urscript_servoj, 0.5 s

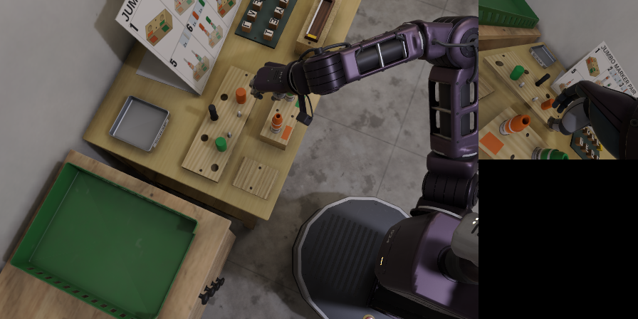R joints 144 45 -122 101 97 -69 44, 513 -190 143, 1 -10 -100, 100 9 0, 17, tips 13 26 104, 20 56 105, 5 55 105, -8 34 55, -18 32 49. Torso joints 396. Base. Camera 412 137 920, 13 -21 -97, -91 -41 -3
servoj([2.5172, 0.7852, -2.1363, 1.7614, 1.7011, -1.2122, 0.7655])
rq_move(202)
set_thumb([0.013, 0.026, 0.104])
set_index([0.020, 0.056, 0.105])
set_middle([0.005, 0.055, 0.105])
set_ring([-0.008, 0.034, 0.055])
set_little([-0.018, 0.032, 0.049])
set_torso([0.396])
set_base([0.000, 0.000, 0.0000])

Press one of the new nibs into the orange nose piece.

servoj([2.3060, 0.5715, -2.1273, 1.6384, 1.6421, -1.0298, 0.9400])
rq_move(198)
set_thumb([0.012, 0.024, 0.105])
set_index([0.019, 0.054, 0.105])
set_middle([0.005, 0.055, 0.106])
set_ring([-0.008, 0.033, 0.055])
set_little([-0.018, 0.033, 0.050])
set_torso([0.397])
set_base([0.000, 0.000, -0.0002])
